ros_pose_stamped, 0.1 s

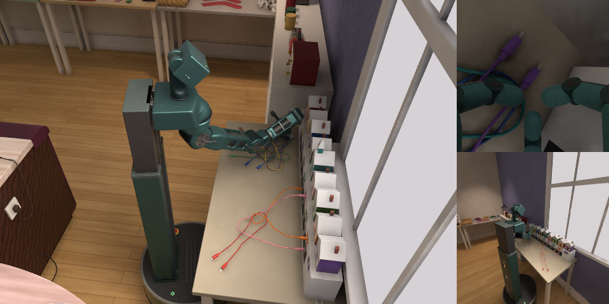R 562 398 47, 31 52 -80, 95 -11 30, 21, tips 0 -19 136, 16 9 136, -16 9 137. Base. Camera 105 -1119 1309, 7 74 -67, 100 -8 2
pose: {position: {x: 0.5624, y: 0.3980, z: 0.0469}, orientation: {x: -0.677, y: -0.664, z: -0.308, w: 0.079}}
gripper: {position: 0.0213}
thumb: {thumb_x: 0.0000, thumb_y: -0.0193, thumb_z: 0.1364}
index: {index_x: 0.0161, index_y: 0.0093, index_z: 0.1362}
middle: {middle_x: -0.0164, middle_y: 0.0095, middle_z: 0.1367}
base: {forward: 0.0000, left: 0.0000, turn_left: 0.000}

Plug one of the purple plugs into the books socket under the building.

pose: {position: {x: 0.5714, y: 0.4137, z: 0.0294}, orientation: {x: -0.691, y: -0.661, z: -0.283, w: 0.069}}
gripper: {position: 0.0215}
thumb: {thumb_x: 0.0000, thumb_y: -0.0198, thumb_z: 0.1369}
index: {index_x: 0.0163, index_y: 0.0095, index_z: 0.1364}
middle: {middle_x: -0.0172, middle_y: 0.0096, middle_z: 0.1363}
base: {forward: 0.0001, left: 0.0000, turn_left: 0.000}
